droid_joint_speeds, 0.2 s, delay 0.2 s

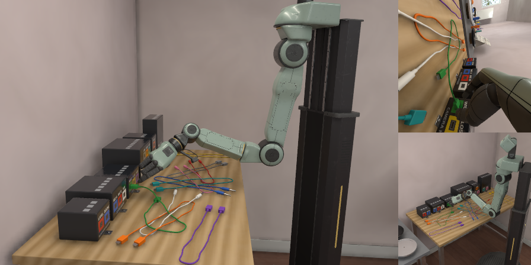R joints 19 3 107 38 -61 -98, 652 -86 76, 67 -31 -68, 49 87 8, 17, tips 20 31 149, 20 81 150, 8 53 88, -13 48 80. Torso joints 648. Base. Camera 862 1182 525, -32 -93 -20, -95 32 1

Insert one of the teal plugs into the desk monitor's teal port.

[-0.18, 0.09, 0.18, -0.85, -0.33, 1.47, 0.85, 0.000, 0.000, 0.000, 0.000, 0.000, 0.000, 0.000, 0.000, 0.000, 0.000, 0.000, 0.000, 0.000, 0.000, 0.000, 0.00]
